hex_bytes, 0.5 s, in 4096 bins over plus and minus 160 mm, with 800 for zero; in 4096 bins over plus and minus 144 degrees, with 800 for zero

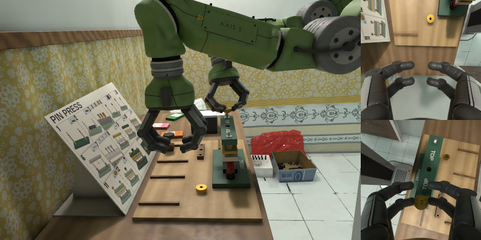R 129 244 801, 6 88 -47, -99 0 -13, 23, tips 18 -20 131, 18 20 130, -18 21 131, -18 -20 131. L -29 224 505, 0 100 0, 99 0 -12, 24, tips 19 20 130, 18 -20 131, -18 -20 131, -18 20 131. Base. Camera 420, -3 31 95, 100 9 0

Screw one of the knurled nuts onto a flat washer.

7F88058217EE8157F7CFA8008008008008008008008008008008117FC7FE7FC802800800800D03800800800800800800800800800800800800800800800
